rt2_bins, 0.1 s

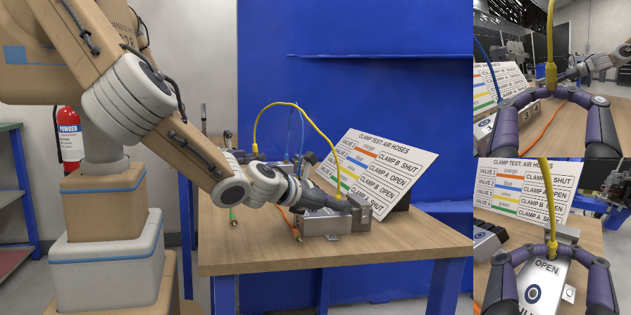R 569 -240 801, 87 36 -34, 38 -92 0, 8, tips 0 -12 129, 0 12 130. L 420 -48 858, 53 -83 17, -85 -53 0, 0, tips 0 8 128, 0 -8 129. Base. Camera 270 -845 1063, 11 96 -24, 99 -11 -1

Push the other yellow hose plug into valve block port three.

0 127 128 128 128 128 128 255 128 122 131 128 136 133 128 128 128 128 128 128 255 128 128 128 128 128 128 128 128 128
